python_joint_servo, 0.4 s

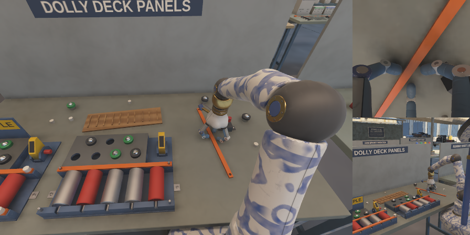R joints 27 21 26 105 -10 57 84, 489 -41 854, -1 1 -100, 16 -99 -1, 38, tips 0 -27 132, 23 13 132, -23 13 132. Torso joints 389. Base. Camera 23 147 1418, 73 -3 -69, -5 -100 0
arm.servo_j([0.477, 0.365, 0.461, 1.829, -0.176, 1.002, 1.461])
arm.gripper.move(0.038)
arm.move_thumb(0.000, -0.027, 0.132)
arm.move_index(0.023, 0.013, 0.132)
arm.move_middle(-0.023, 0.013, 0.132)
torso.move(0.389)
base.move(0.000, 0.000, 0.000)

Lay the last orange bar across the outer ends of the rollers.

arm.servo_j([0.473, 0.371, 0.456, 1.833, -0.179, 0.992, 1.463])
arm.move_thumb(0.000, -0.028, 0.132)
